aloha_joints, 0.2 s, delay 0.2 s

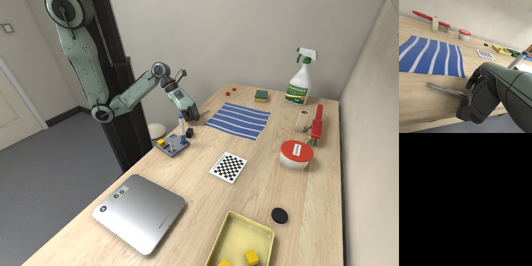R joints -85 -9 134 -30 -95 63, 204 384 9, -6 25 -97, 96 27 1, 15, tips 22 32 128, 23 80 130, 8 53 89, -13 48 79. Torso joints 654. Camera 947 242 491, -78 18 -61, 26 97 -5
[-1.483, -0.161, 2.336, -0.523, -1.665, 1.105, 0.13, 0.022, 0.032, 0.128, 0.023, 0.080, 0.130, 0.008, 0.053, 0.089, -0.013, 0.048, 0.079, 0.654]

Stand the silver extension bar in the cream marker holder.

[-1.482, -0.178, 2.311, -0.522, -1.626, 1.127, 0.11, 0.022, 0.033, 0.129, 0.023, 0.078, 0.130, 0.008, 0.053, 0.089, -0.013, 0.048, 0.079, 0.654]
